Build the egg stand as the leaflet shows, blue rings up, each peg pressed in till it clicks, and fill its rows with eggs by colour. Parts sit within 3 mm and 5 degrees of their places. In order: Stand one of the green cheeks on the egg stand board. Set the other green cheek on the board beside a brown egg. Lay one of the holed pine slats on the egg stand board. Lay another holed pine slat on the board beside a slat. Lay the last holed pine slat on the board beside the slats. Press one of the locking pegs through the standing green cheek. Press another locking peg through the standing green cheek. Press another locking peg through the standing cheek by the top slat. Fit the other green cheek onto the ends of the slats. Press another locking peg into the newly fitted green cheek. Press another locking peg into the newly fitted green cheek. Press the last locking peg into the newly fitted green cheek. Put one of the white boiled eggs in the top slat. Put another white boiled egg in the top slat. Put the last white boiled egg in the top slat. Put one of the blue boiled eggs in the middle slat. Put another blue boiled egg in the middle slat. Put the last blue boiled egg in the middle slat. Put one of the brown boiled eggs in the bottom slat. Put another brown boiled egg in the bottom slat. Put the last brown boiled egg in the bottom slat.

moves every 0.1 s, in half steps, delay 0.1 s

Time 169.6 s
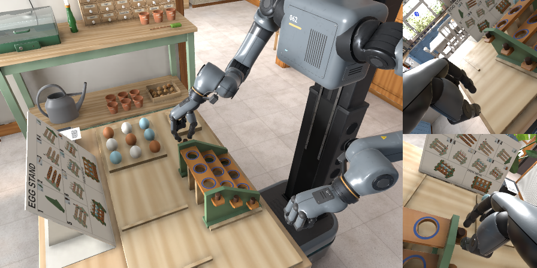C540 R483664446507598483401504486012t516527623i525567625m506544566r487542558e535651535 L560666360488599499598512515010t517473623i525436625m506456575r487460566e672600389

R460472537501484508500m500500506r500499505
R444494529499476511500m500501505r500499505
R432514518500470513500i500501500r500499504
R429526513501468515500m500500502
R429526513499468515500
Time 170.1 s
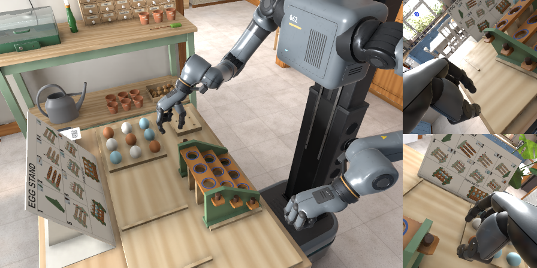C540 R472661453502599484405497470028t516515623i526577625m506544574r487540566e530648544 L560666361488599498598512515010t517473623i525436625m506456575r487460566e672600389

R429526513499468515500
R429526513499468515500
R429526513499468515500
R429528513499468515500
R429526513499468515500
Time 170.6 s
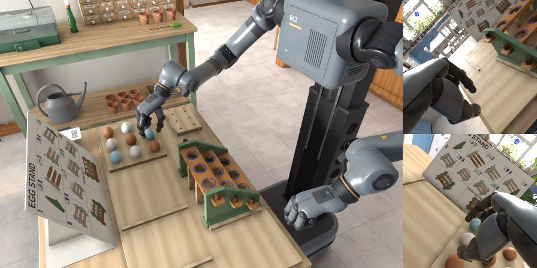C540 R451669457493598484421484441029t516515623i526577625m506544575r487540566e524642552 L560666361488599498598512515010t517473623i525436625m506456575r487460566e672601389

R433526514499470515500
R441526511498474513500
R451528510499478511500
R466530507500486506500
R483530506499492504500
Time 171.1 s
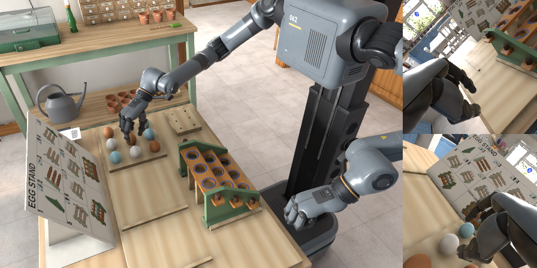C540 R436676459487597481439477424029t516515623i526577625m506544575r487540566e516635554 L560666361488599498598512515010t517473623i525436625m506456575r487460566e672601389

R494520502
hold
hold
hold
R504518494
R507534489
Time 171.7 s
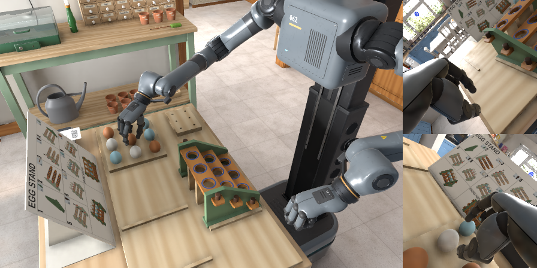C540 R434680460485597480442475422029t516515623i526577625m506544575r487540566e515634553 L560666361488599498598512515010t517473623i525436625m506456575r487460566e672601389

R509542489
R507538489
R503532497
R501524497
R500514500
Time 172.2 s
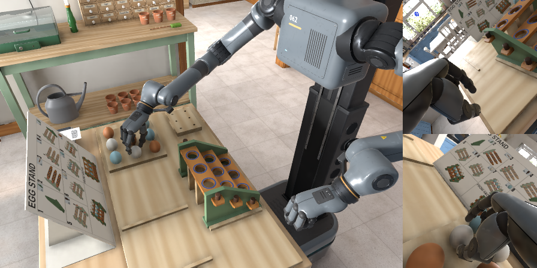C540 R435689457485597480442475422029t516515623i526577625m506544575r487540566e517637550 L560666360488599498598512515010t517473623i525436625m506456575r487460566e672601389

hold
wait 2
Rt501505500i500495500
hold
Rt500505500
Rt500500501i500499500
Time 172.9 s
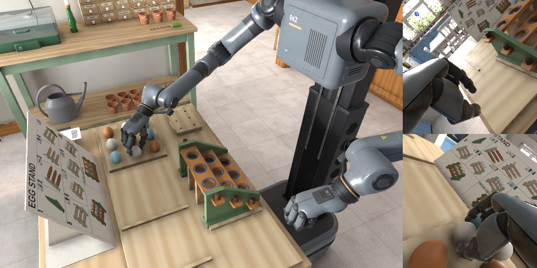C540 R435691457485597480442475422025t517517623i526574625m506544575r487540566e517637549 L560666361488599498598512515010t517473623i525436625m506456575r487460566e672601389

Rt501504500i500496499m500500499
Rt501508499i499492499m500500497r500500497
Rt501511498i499490498
Rm500500497r500500497
R502486499t501512498i499490498m500500497r500500497
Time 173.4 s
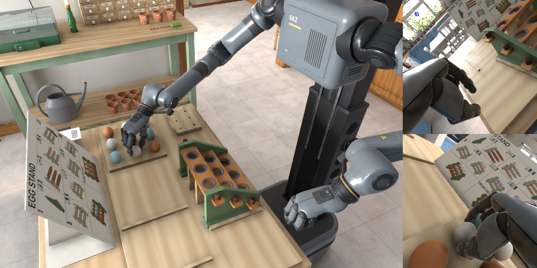C540 R435691457485597480442475422023t517518624i526572625m506544572r487540564e517637549 L560666361488599498598512515010t517473623i525436625m506456575r487460566e672601389

R502460499m500500497r500500497
R513434489m500500497r500500497
R532420475m500500497r500500497
R550420460
R559426451m500500497r500501498e501500496
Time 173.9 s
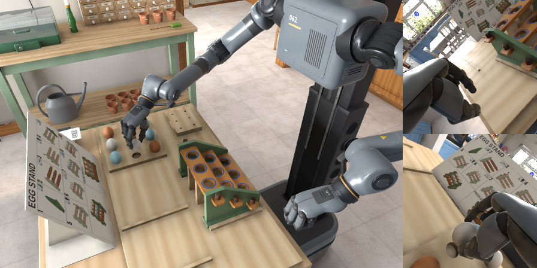C540 R437681456485597480442475422022t516519623i526572625m506544568r487540560e517636551 L559666361488599498598512515010t517473623i525436625m506456575r487460566e672601389

R566432444
R571440440
R576452439t503511498m500501498r500501499
R580462435
R581472433
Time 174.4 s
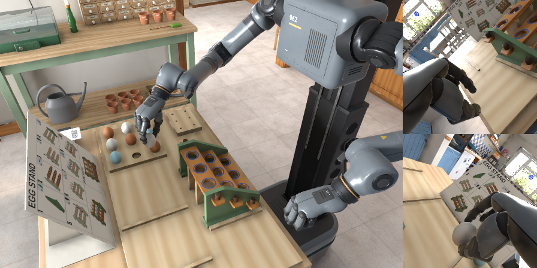C540 R454663442485597480442475423022t516519623i526572625m506544565r487541558e518638547 L559666361488599498598512515010t517473623i525436625m506456575r487460566e672600389

R582484430
R584494430500498500500
R584498430
R584498430
R585496432
